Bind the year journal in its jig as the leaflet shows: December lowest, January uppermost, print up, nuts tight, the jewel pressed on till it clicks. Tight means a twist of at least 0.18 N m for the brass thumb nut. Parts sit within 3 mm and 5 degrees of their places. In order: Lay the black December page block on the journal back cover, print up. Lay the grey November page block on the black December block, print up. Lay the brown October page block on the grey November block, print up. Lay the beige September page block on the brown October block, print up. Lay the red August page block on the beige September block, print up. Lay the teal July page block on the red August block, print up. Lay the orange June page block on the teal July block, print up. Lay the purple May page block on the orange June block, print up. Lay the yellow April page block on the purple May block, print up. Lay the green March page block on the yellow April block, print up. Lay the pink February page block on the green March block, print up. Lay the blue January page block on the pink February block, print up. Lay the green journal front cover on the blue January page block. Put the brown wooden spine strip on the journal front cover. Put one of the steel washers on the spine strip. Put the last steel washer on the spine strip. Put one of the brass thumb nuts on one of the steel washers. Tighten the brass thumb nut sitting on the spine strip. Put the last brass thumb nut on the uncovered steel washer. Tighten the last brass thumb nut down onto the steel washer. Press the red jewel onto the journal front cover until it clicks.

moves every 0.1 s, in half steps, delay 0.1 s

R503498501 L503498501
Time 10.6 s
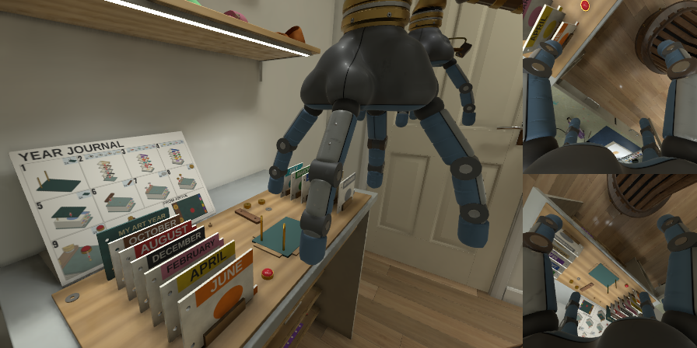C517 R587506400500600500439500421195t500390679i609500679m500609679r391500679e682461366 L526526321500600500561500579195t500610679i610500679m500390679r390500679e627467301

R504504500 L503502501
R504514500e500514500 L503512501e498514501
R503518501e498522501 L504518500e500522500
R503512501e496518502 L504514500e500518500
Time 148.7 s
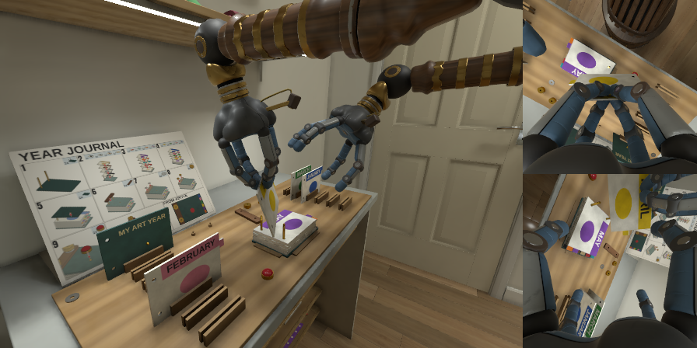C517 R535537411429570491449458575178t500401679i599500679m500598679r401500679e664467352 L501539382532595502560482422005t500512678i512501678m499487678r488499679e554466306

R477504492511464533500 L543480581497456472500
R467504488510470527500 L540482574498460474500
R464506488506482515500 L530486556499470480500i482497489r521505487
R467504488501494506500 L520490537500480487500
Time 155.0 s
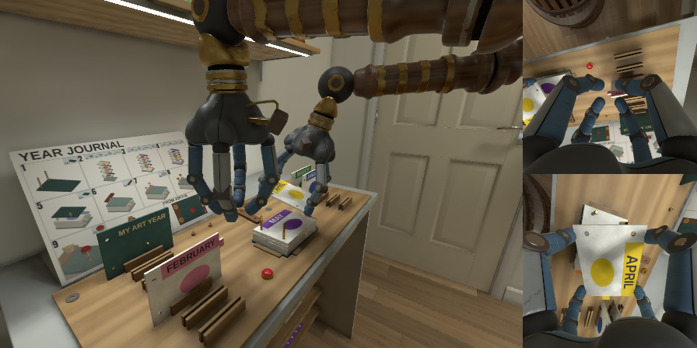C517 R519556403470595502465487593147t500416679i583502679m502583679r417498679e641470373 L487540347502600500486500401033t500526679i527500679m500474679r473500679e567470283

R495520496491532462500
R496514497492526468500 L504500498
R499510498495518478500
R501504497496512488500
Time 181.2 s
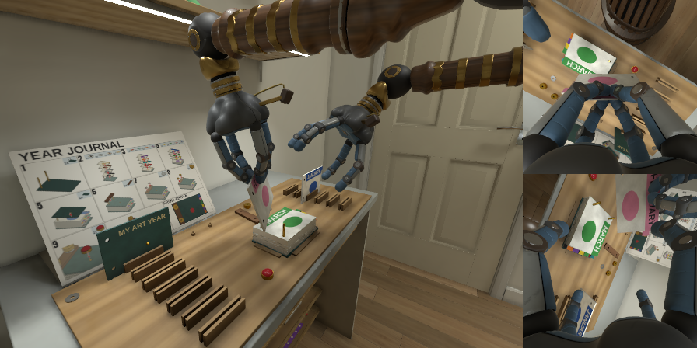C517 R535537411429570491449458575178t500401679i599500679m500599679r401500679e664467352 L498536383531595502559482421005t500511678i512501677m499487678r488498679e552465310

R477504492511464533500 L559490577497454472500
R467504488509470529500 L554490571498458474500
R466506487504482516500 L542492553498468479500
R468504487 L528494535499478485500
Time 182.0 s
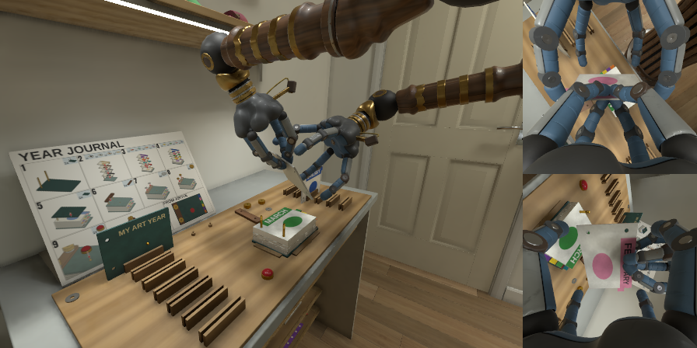C517 R525539407419554476443441557178t500401679i599500679m500599679r401500679e659469361 L513534404550585514578463449005t500511678i512501678m499487678r488498678e551461320

hold
hold
R500498500 Lt499487492i484496490r520506487
hold
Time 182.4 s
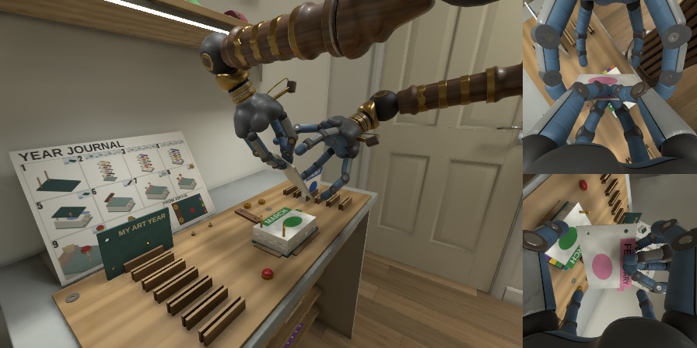C517 R525539407419553476444440557178t500401679i599500679m500599679r401500679e660469361 L513534404550585515578462450005t500511678i512500678m499487678r488498678e551461320

L501498497
hold
R499498498
hold
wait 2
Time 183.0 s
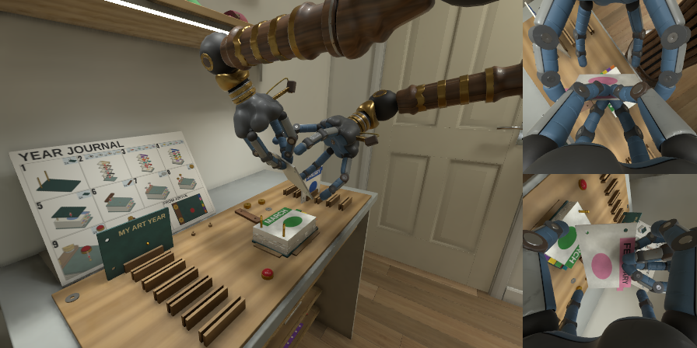C517 R525538407419553476444440557178t500401679i599500679m500599679r401500679e659469361 L513534404550585515578462450005t500511678i512500678m499487678r488498678e551461320

R491508496502500499500t500505500i494500500m500496500r506500500 Lt499487492m502518489r521507487
R481518494504498500500
R478520493505498502500t500504500i494500500m500496500r506500500
R482516496504498500500t500502500i494500500m500496500r506500500
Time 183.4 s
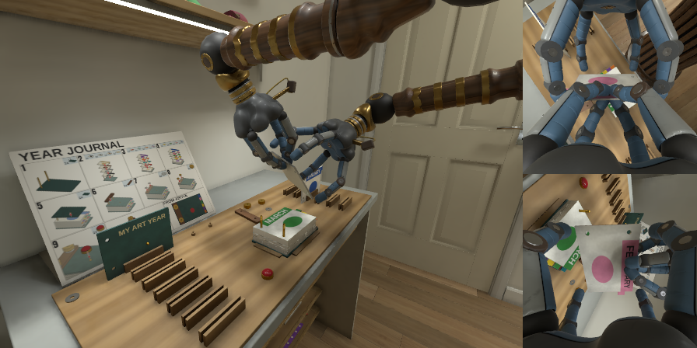C517 R522541407419553476443439555170t500406679i594500679m500595679r406500679e658469363 L513534404550585515578463450005t500512678i512500678m499487678r488499679e551461320

R491508496i494500500m500496500r506500500
Rt500502500i494500500m500496500r506500500 Lt499487492i484495490r521508487
Rt500503500i494500500m500496500r506500500 Lt499487492
R502498499501500502500t500504500i494500501m500496500r506500501 Lt499487492
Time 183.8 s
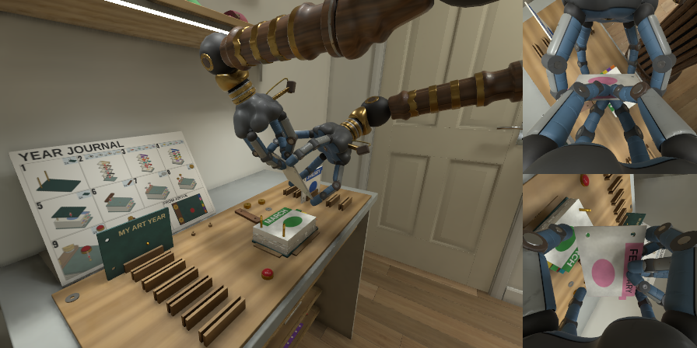C517 R520543406419554476443438554163t500408679i587500678m500591679r413500679e656470364 L513534404550585515578462450005t500512678i512500678m499487678r488499679e551461320

Rt500504500i499500501m500496500r506500501 Lt499487492
Rt500504500m500501500r501500500 Lt499487492
R501500497t500504500m500501500 Lt499487492
Rt500504500i500499500 Lt499487492
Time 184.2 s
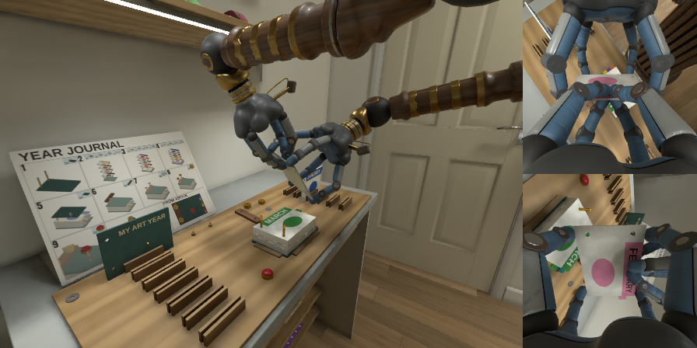C517 R520543407419553476443438554157t500414679i587501679m500590679r416500679e656470364 L513534404550585515578463450005t500512678i512500678m499487678r488499679e551461320

Rt500500501i499499500m500498500r502500500 Lt498487492
Rt500503500i494499500m500493500r507500500 Lt498487491
Rt500507500i488499500m500487501r512500500 Lt498486491
Rt500509500i486499500m499487501r513501500 Lt498486491
Lt498486492r521509486
Lt498486492
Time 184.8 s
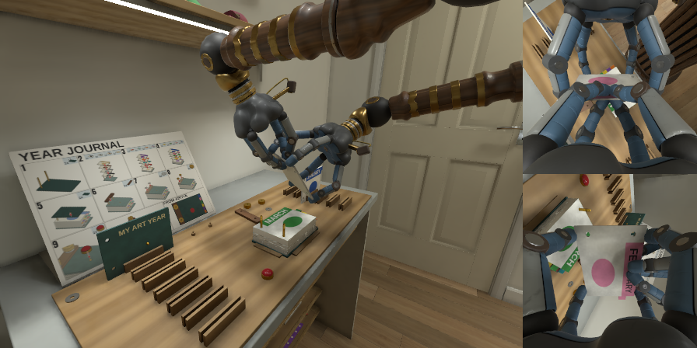C517 R520543406419553476443438554149t500417679i584502679m502586679r419498679e656470364 L513534404550585515578463450005t500512678i512500678m499487678r488499679e551461320

Ri488497501r512503500 Lt498486492
Ri488496501 Lt498486491i485494490
Rm497490501 Lt499490494i488496493m502513492r516504490
L501496497t500496498i496499498m501505498r506502497
L498492496t500501500i501500500m500499500r499500500
Ri487495501r511504501 L491478496498500508500t500501500i501500500
L482462492496502518500t500502499i502500499m500499499r499501499
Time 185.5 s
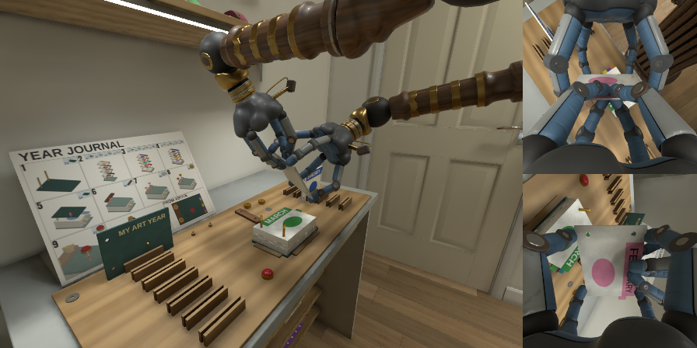C517 R520543406419553476443438554149t500417679i585502679m502586679r420498679e656470364 L512533403550585514578463450008t500513679i513501678m499485679r486498679e551461320

L470456478495512525500t500502499i502500499m500498499r499501499
R502498499499502498500 L461460462497526529500t500506500i506500500m500495500r494501500
R500502496498508492500 L455472449501538527500t500511501i512499501m501488501r488501500
R499508494498514483500i488494500m496491500r512505499 L455486442502546524500t500510501m501490501
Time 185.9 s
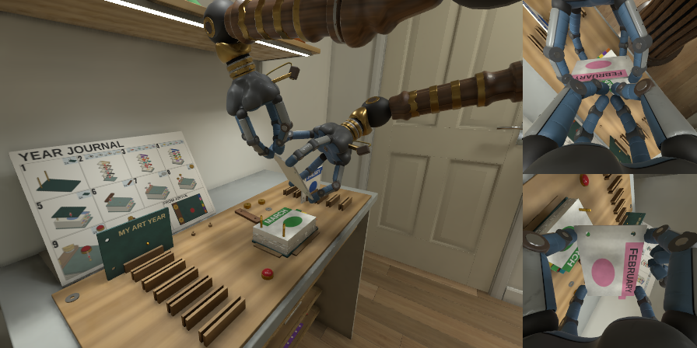C517 R520543407419554477443439555149t500417679i584501679m502585679r419499679e656470364 L505525398534594508577477440016t500518678i517501677m499482678r483499678e553462317

R496512493495524473500 L456494439502550521500
R495516491493530465500 L458494439504552520500i503500501
R495518491493534461500e481502494 L463500438503550519500t500501500
R496518493493534461500 L466508441502550517500
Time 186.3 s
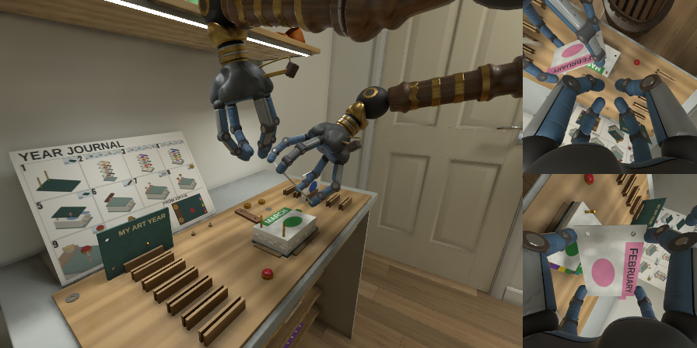C517 R520547405430570488443454568149t500416679i585501679m502586679r419499679e656469363 L494523384519598501551491415033t500526679i526500678m500474679r474500678e553465311

R494518494493536461500 L469518442503550514500
R494518492493536461500 L472524443504552512500
R494520494492536459500m495491501r511506500 L475532441503552510500
R495520496492534459500 L478534442502554508500
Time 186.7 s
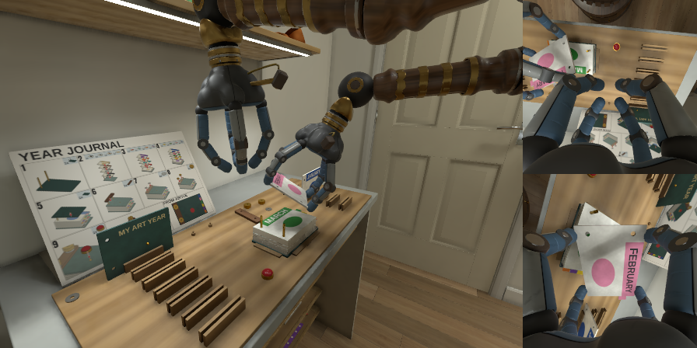C517 R519553404451587499453475585149t500416679i585501679m502586679r419499679e650470365 L487528372510600498515497401033t500527679i526500679m500473679r474500678e555467302

R495520496492534459500 L480536441504554507500
R494520494492536459500 L480536441504552507500
R494518494492534459500 L481534442504550507500
R495518496492530464500i488493500m494490500 L482532449504548507500
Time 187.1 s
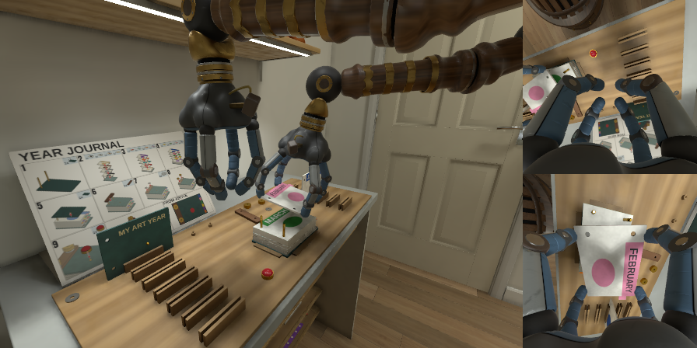C517 R519558404480598503473492596150t500417679i585501679m502586679r419499679e635470378 L482536359504600498475499403033t500527679i526500679m500473679r474500678e559469294

R498514496492524472500 L485524460502538508500
R498508496495516482500 L491516471501526506500
R501502497497508490500 L498506483
L503500494501504502500
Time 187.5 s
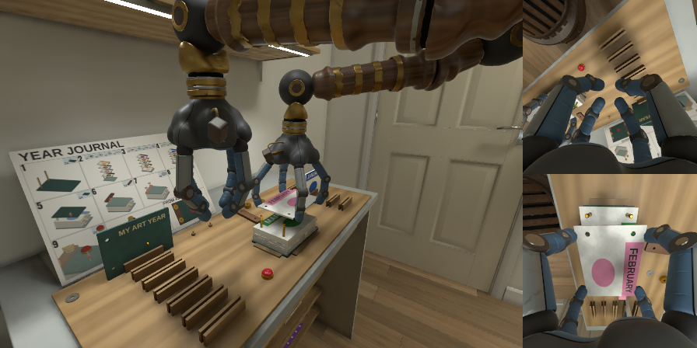C517 R518561403499600501488499599150t500416679i585501679m502586679r419499679e621467388 L478541351500600500451500413033t500527679i526500679m500473679r474500678e562470289

R504498498497500499500 L503498501
hold
hold
R503498501500500500500t501506500m493491501
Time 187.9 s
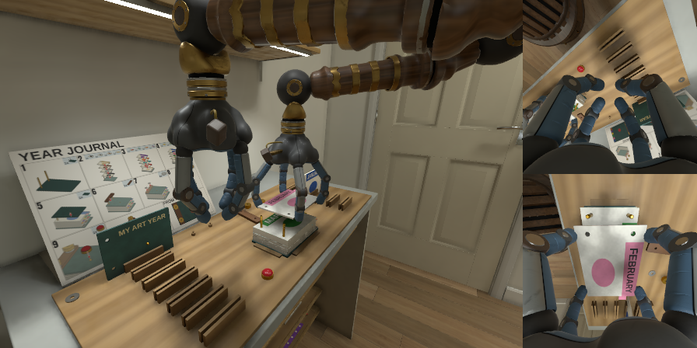C517 R518561403500600500488500599150t500416679i585501679m502586679r419499679e619466389 L478541351500600500451500413033t500527679i526500679m500473679r474500678e562470288

R503498501
hold
R504498500 L504498500
hold
L503498501
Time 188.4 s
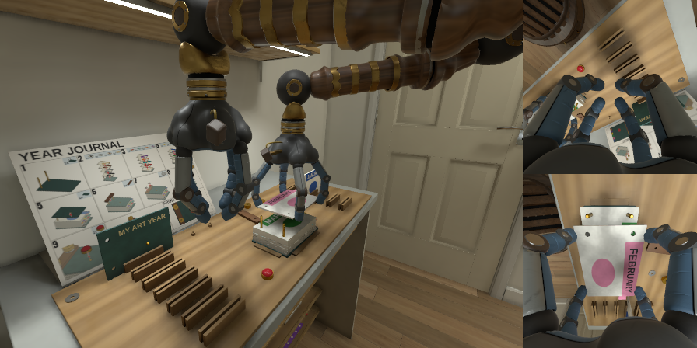C517 R519561403500600500488500599150t500416679i585501679m502586679r419499679e619466389 L478541351500600500451500413033t500527679i526500679m500473679r474500678e562470288

R503500501
hold
R499500494
R490504481500502500500
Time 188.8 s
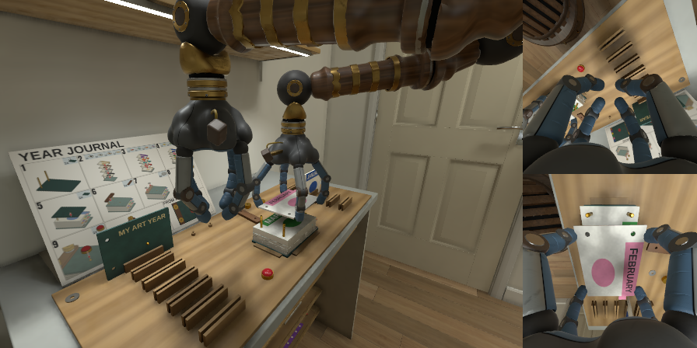C517 R519561403500600500489500599150t500416679i584501679m502586679r419499679e619466389 L478541351500600500451500413033t500527679i526500679m500473679r474500678e562470288

R484510474
R487510480
R495510487499500503500t501506500i488493500m492490500r511506500
R500510496
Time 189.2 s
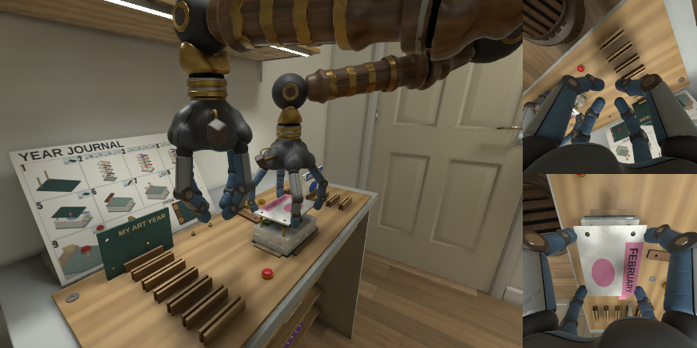C517 R516564399500600500489500599150t500416679i584501679m502586679r419499679e616465390 L478541351499600500451500413033t500527679i526500679m500473679r474500678e562470288

R504512498
R502516499
R502524499
R503530501
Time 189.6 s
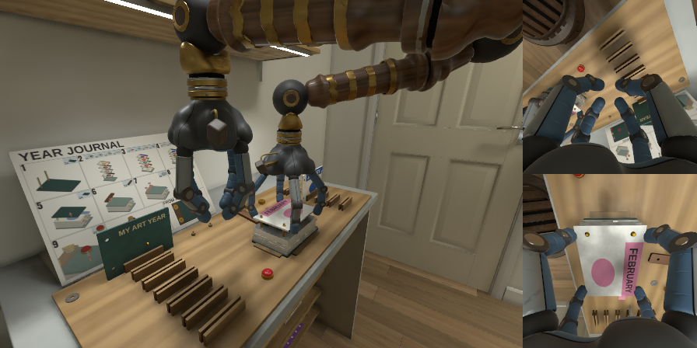C517 R515567398500600500489500599150t500416679i584501679m501586679r419499679e615465390 L478541351499600500451500413033t500527679i526500679m500473679r474500678e562470288

R503524501
R503510501
hold
hold
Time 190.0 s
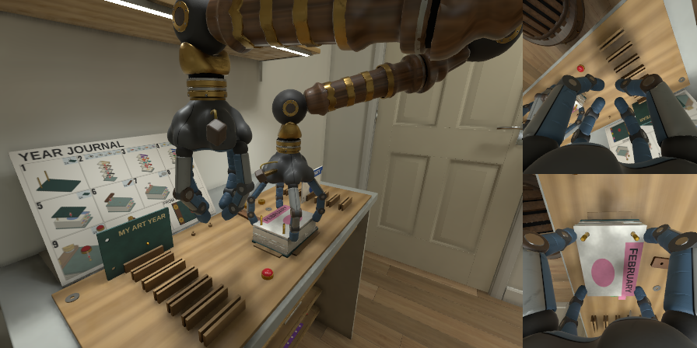C517 R515572398500600500489500599150t500416679i584501679m501586679r419499679e613464390 L478541351500600500451500413033t500527679i526500679m500473679r474500678e562470288

Rt501505501i491496501m496493501r510504501
R502496499t500502500i496498500m498497500r504502500
R502490499t500499500i501500500m500501500r499500500
R502482499m500501500
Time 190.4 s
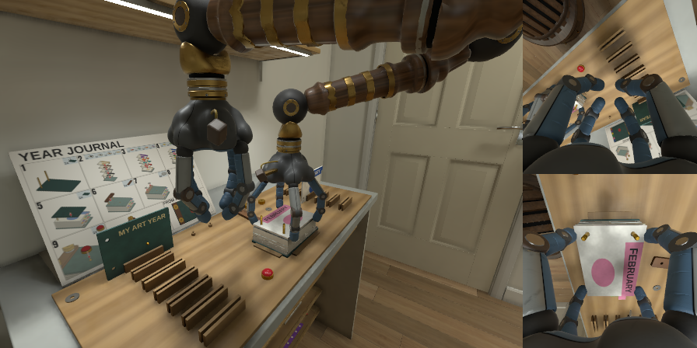C517 R515571398500600500489500599151t500415679i585501679m502586679r418499679e613464390 L478541351500600500451500413033t500527679i526500679m500473679r474500678e562470288

R503466501t500498500i502499500m499502500r498501500
R503456501t500498500i502499500m499502500r498501500
R502468499t500494500i505499500m499505500r494501500
Rt500493500i507499500m499508500r489501500
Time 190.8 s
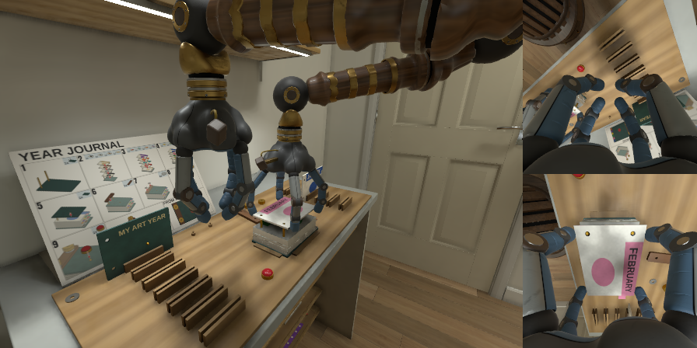C517 R515564398499600500489500599156t500413679i587501679m501589679r416499679e616465389 L478541351500600500451500413033t500527679i526500679m500473679r474500678e562470288

Rt500495500i505499500m499506500r492501500
Rm499501500
hold
hold
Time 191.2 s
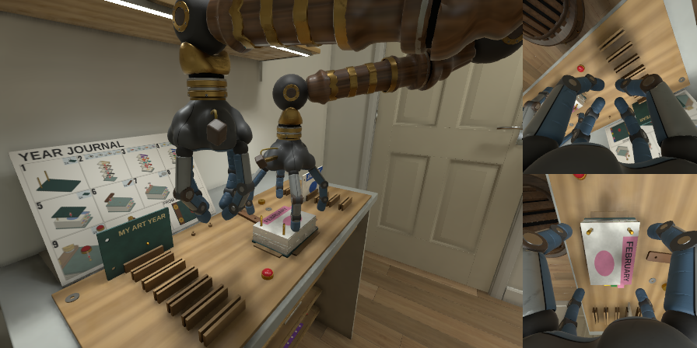C517 R515564398500600500489500599168t500407679i593500679m500594679r407500679e616465389 L478541351500600500451500413033t500527679i526500679m500473679r474500678e562470288

hold
R504498498
hold
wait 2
R503486501t500507500i495500500m500495500r506500500 Lt500506500i506500500m500494500r494500500
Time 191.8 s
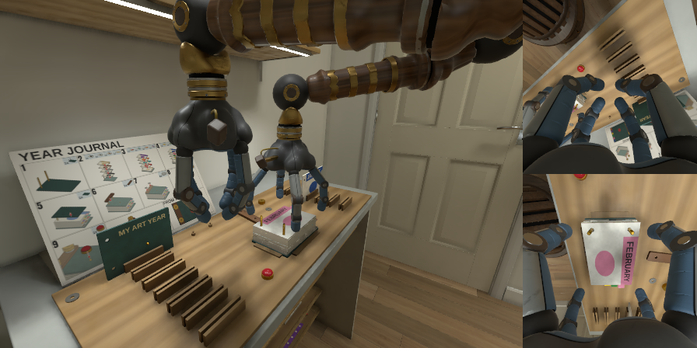C517 R515564398500600500489500599167t500407679i593500679m500594679r407500679e616465389 L478541351500600500451500413033t500527679i526500679m500473679r474500678e562470288

R504472503t500513500i490500500m500490500r511500500 Lt500511500i512500500m500489500r488500500
R508460514t500512500i489500500m500489500r512500500 Lt500515500i516500500m500484500r484500500
R511456526i489500500m500489500r512500500 Lt500517500i518500500m500482500r482500500
R516462546t500503500i489500500m500489500r512500500 Lt500517500i518500500m500482500r482500501
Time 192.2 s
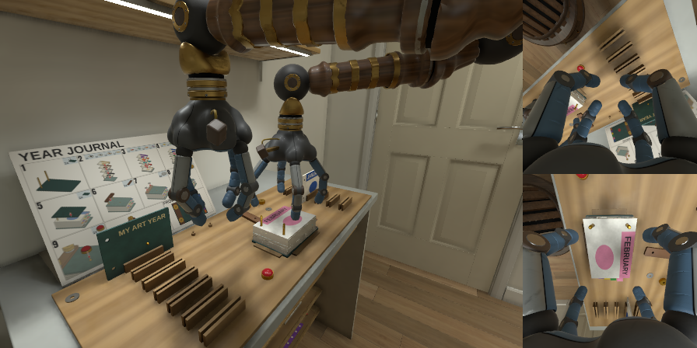C517 R516557400499600500489500599144t500419679i583500679m500583679r418500679e618466388 L478541351500600500451500413060t500540679i539500679m500461678r461500678e562470288

R521474561t500503500i488500500m500489500r512500500 Lt500517500i518500500m500482500r482500501
R525484568t500505500i488500500m500489500r512500500 Lt500517500i518500500m500482500r482500500
R525488568t500508500i488500500m500488500r512500500 Lt500517500i518500500m500482500r482500500
R526490570t500508500i488500500m500488500r512500500 Lt500517500i518500500m500482500r481500500
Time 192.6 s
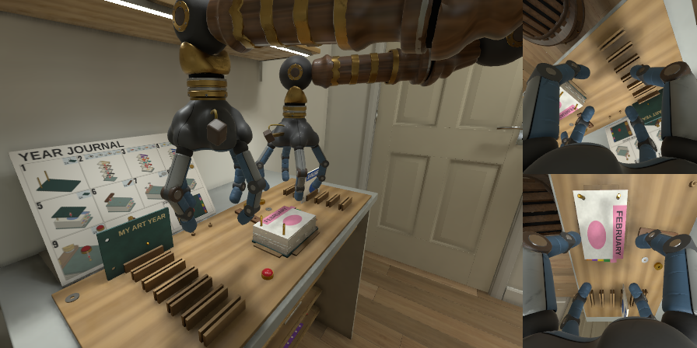C517 R520552413499600499489500599126t500424679i568500679m500570679r433500679e622467389 L478541351500600500451500413105t500563679i562500679m500438679r439500679e562470288

R528492569t500510500i488500500m500488500r512500500 Lt500517500i518500500m500482500r481500500
R528492569t500512500i488500500m500488500r512500500 Lt500517500i518500500m500482500r482500500
R525490568502500499500t500512500i487500500m500487500r512500500 Lt500517500i518500500m500482500r482500500
R526490570t500512500i487500500m500487500r512500500 Lt500515500i517500500m500483500r483500500
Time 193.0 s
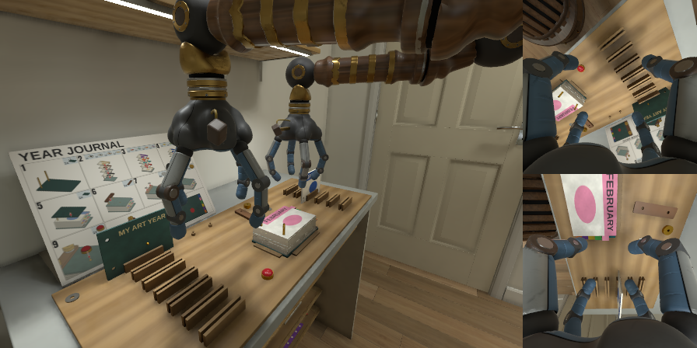C517 R526551429499600499489501599097t500438679i554500679m500555679r448500679e623467391 L478541351500600500451500413150t500586679i584500679m500416679r415500679e562470288

R526492570t500513500i487500500m500487500r512500500 Lt500512500
R530496568t500513500i487500500m500487500r512500500
R532498564t500513500i487500500m500487500r512500500
R536502563t500513500i487500500m500487500r513500500e502494526 Lt500499500m500499500
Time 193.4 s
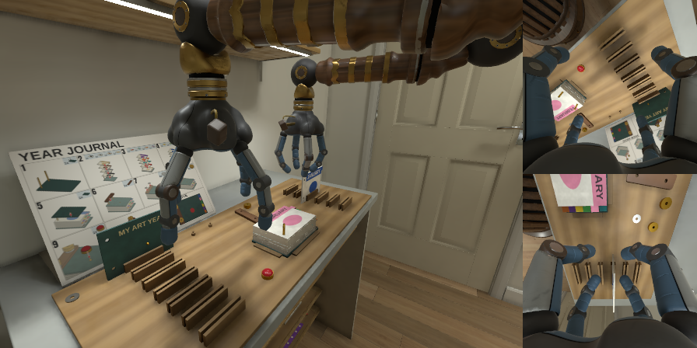C517 R532550444499600500489500599065t500455679i538500679m500539679r462500679e624466395 L478541351500600500451500413178t500600679i598500679m500402679r402500679e562470288

R538506563t500513499i494500499m500493499r506500499e503494528
R542510561502498499500t500513499i494500499m500493499r506500499e502496521
R541510555t500505498i490500496m500490496r509500496
R539510547t500501500i498500500m500498500r501500500
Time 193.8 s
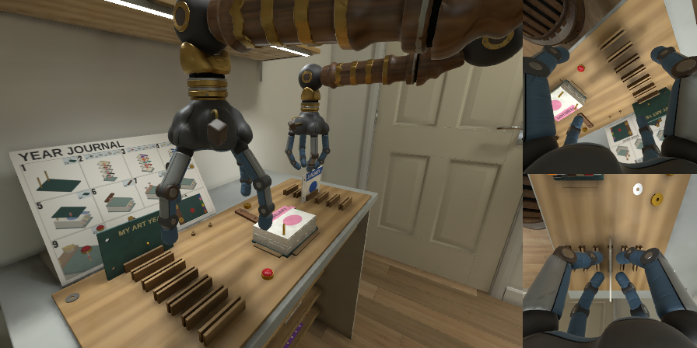C517 R540551458500600500488500599037t500471678i528500679m500528679r472500678e625466399 L478541351499600500451500413178t500599679i598500679m500401679r401500679e562470288

R534510538t500500501i499500500m500499500r500501500
R524506528t500509497i490500495m500490495r510500496
R517504518t500501500i501500501m500501501r499500501
R509502509t500502500i498500500m500498500r501500500
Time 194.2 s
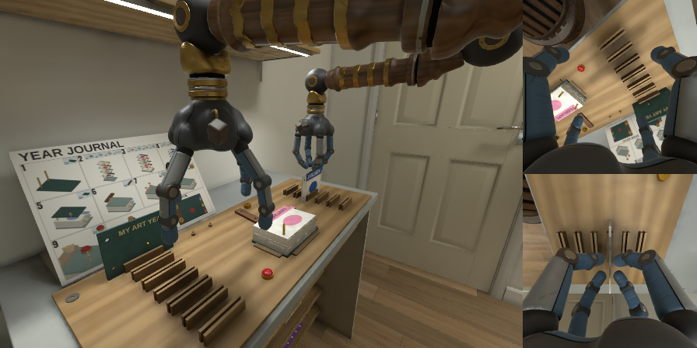C517 R546553466500600500488500599025t500476677i520500676m500520676r479500676e627465401 L478541351499600500451500413178t500599679i598500679m500401679r401500679e562470288

Rt500506497i491500496m500491496r508500496
Rt500500501i504500502m500504502r497500502
Rt500497502i507500503
hold
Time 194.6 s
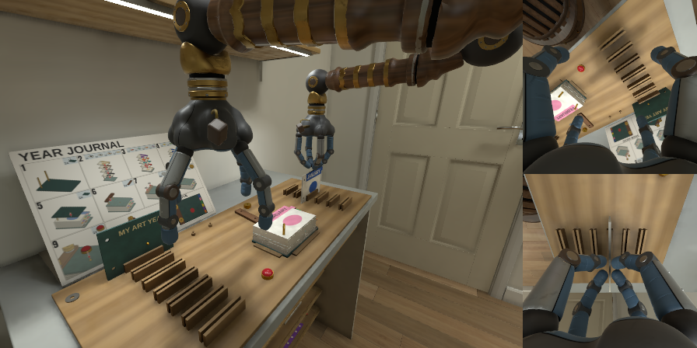C517 R547554467500600500488500599024t500477677i520500677m500521677r479500677e627465401 L478541351499600500451500413178t500599679i598500679m500401679r401500679e562470288

Rm500503501
R502506499t500505500i496500500m500495500r505500500
R501522497t500505500r505500500
R500530496t500505500i495500500m500495500r505500500
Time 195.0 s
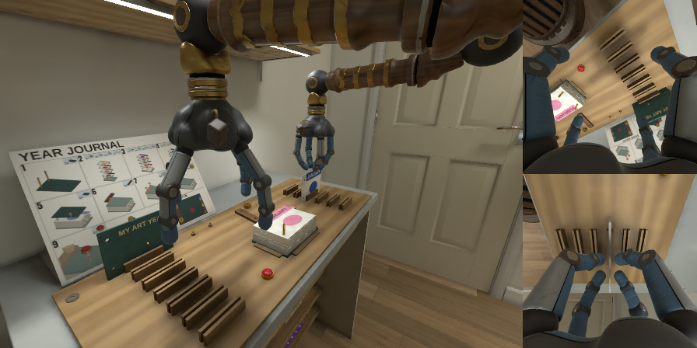C517 R547555467500600500488500599027t500477679i524500679m500524679r477500679e627465401 L478541351499600500451500413178t500599679i598500679m500401679r401500679e562470288

R501530497t500505500i495500500m500494500r505500500
R501520497500500500500t500505500i495500500m500495500r505500500
R501508497t500505500i495500500m500494500r506500500
R502500499t500505500i495500500m500494500r506500500 L509498500500502504500
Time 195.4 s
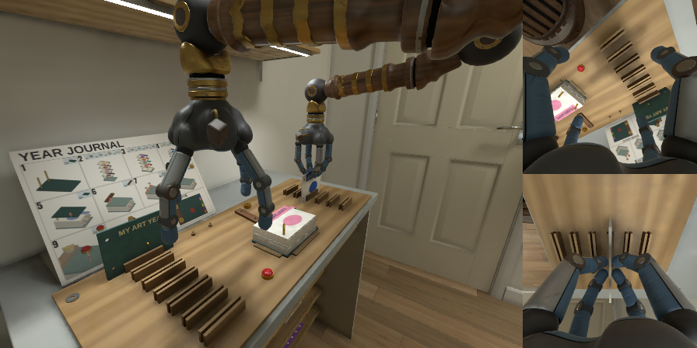C517 R547561466501600500488500599014t500483679i518500679m500517679r483500679e625465402 L478541351499600500451500413178t500599679i598500679m500401679r401500679e562470288

Rt500505500i495500500m500494500r506500500 L520500503501508515500
R502500499t500501500i498500499m500497499r502500499 L532500505503514526500
Rt500505496i491500494m499490494r509500494 L540500508505516531500
R504488498t500510493i484499490m499483489r516501489 L544502510505518534500
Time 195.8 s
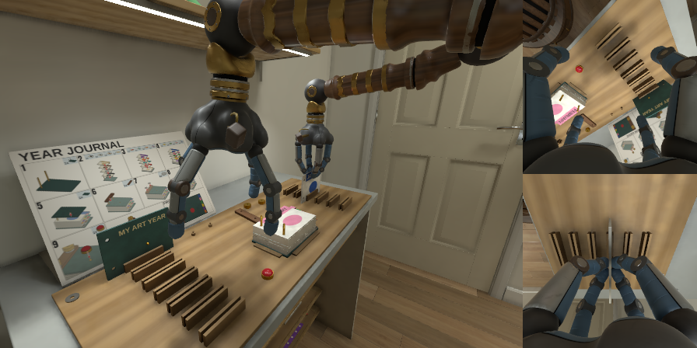C517 R546561466500600500488500599008t500486680i515500679m501514680r486500680e625465402 L482541353486599502445494417178t500599679i598500679m500401679r401500679e568470282

R502466499t500514491i480499487m499479486r521501486 L542502511505518534500
R491450487i482499489r519502488 L542502511505518536500e536494431
R475444466m498481488 L541502510505518536500
R460448442499500498500i482498489 L541504510505520536500
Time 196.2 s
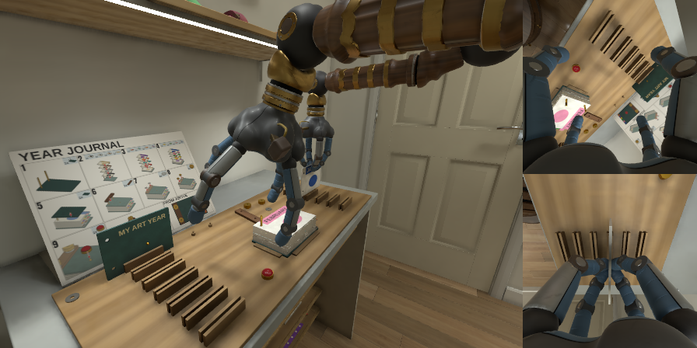C517 R545554464500600500488500599004t500487678i513501677m501512678r488499678e626465401 L491542356462592508437480425178t500599679i598500679m500401679r401500679e578470267

R447456426498500496500 L540504508507520535500
R444464417494498494500 L541504510505520536500
R447470413493494490500 L541504510505518536500
R447476410493494490500 L548506513506520540500
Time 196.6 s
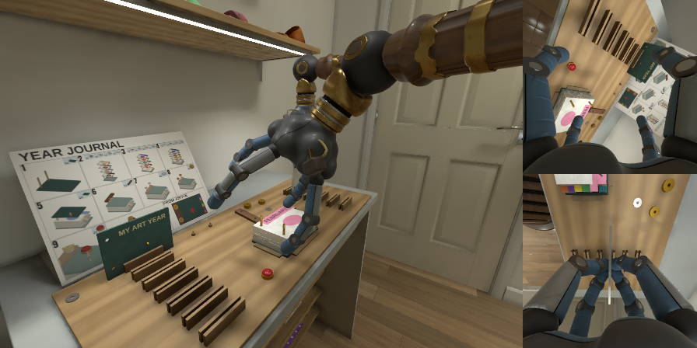C517 R534545448503600498487502599004t500487678i513501677m501512678r488499678e623465399 L499542359441579518434466433178t500599679i598500679m500401679r401500679e583467254

R449478409492494489500 L554506516507524544500
R451476408490494490500 L561506524507526546500e484492470
R451476408490492490500i483497489m497481488r518503489 L564506531508526548500e458500486
R449476409492492489500 L566506547508524545500e462508514
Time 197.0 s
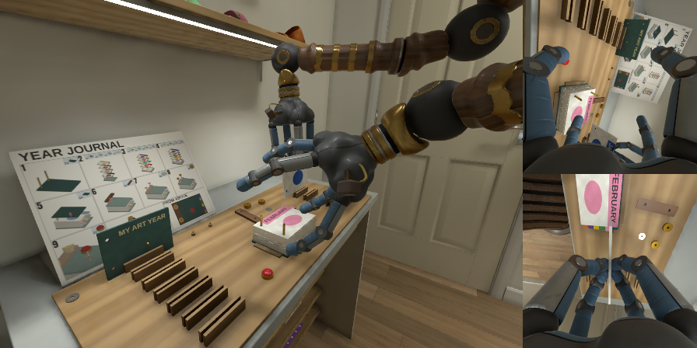C517 R523540428512599493483509598004t500487678i513501677m501512678r488499678e615463400 L510542364424555533437447443178t500599679i598500679m500401679r401500679e584465246

R447476410492494489500 L564504561506520537500
R451478413490494490500 L559502573503514528500
R455478415490494490500e435468505 L549500578503510519500
R462480429491496491500 L522494575502508512500
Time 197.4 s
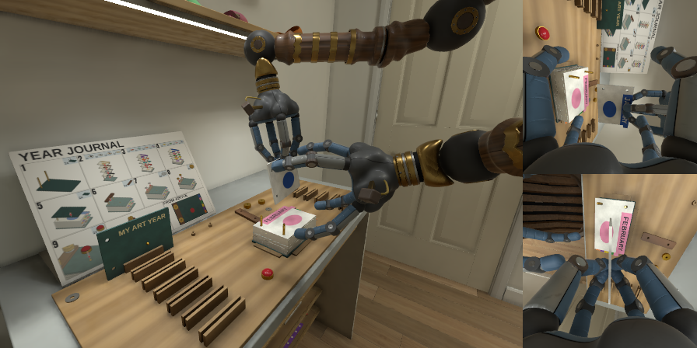C517 R512535408521597488479516596004t500487678i513500677m501512678r488499678e602458400 L523542378418533546445434449178t500599679i598500679m500401679r401500679e578467253

R473484449493498495500i483496490r518504489 L487490561501504506500
R483490468495498498500 L470488546
L469488530
L478492518
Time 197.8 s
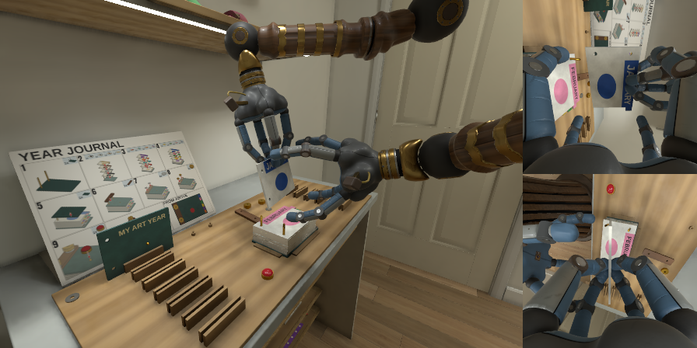C517 R506533398526596485477521595004t500487678i513500677m501512678r488499678e592453400 L520541391417529548447432449178t500599679i598500679m500401679r401500679e576470265

R504498500 L490496507
hold
R502498499i483495489m496481488r518505489
hold
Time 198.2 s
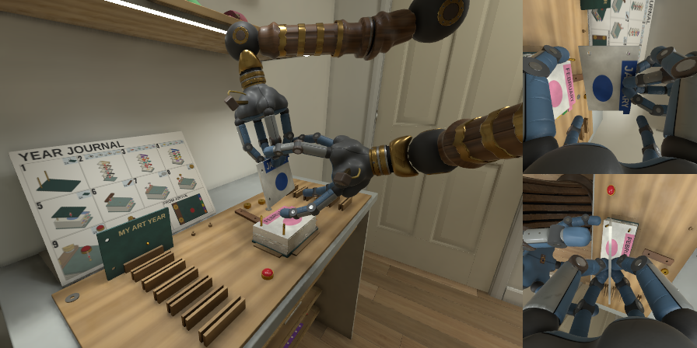C517 R506533398525596485478521595004t500487678i513500677m501512678r488499678e592453400 L517540393417529548447432450178t500599679i598500679m500401679r401500679e576470267

L495504503t500495500i496500500m500504500r503500500
L481510508
L473512512501502502500i496500500m500504500r503500500
L471512513t500498500i496500500m500504500r503500500
